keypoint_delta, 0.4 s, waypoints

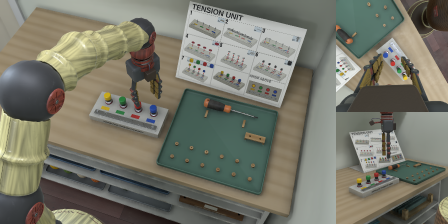R -97 973 730, -1 100 0, -81 -1 -58, 60. Camera 1153, -2 83 56, 100 3 0

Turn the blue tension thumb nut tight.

done
